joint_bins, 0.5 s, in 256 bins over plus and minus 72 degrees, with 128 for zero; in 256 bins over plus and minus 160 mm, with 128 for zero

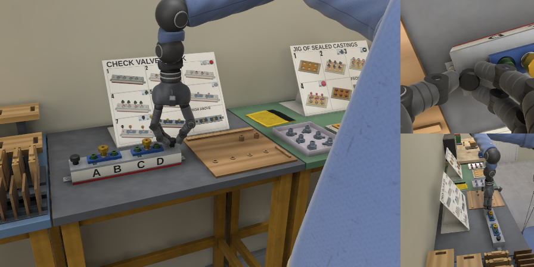R joints 108 27 -108 110 -76 11 124, 707 -71 80, 1 -1 -100, 67 74 0, 14, tips 0 -20 177, 15 18 178, -15 16 178. Torso joints 638. Camera -52 579 520, 65 -65 -39, -71 -70 0

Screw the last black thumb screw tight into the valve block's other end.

125 129 132 128 125 126 181 37 128 115 131 128 138 130 128 137 130 129
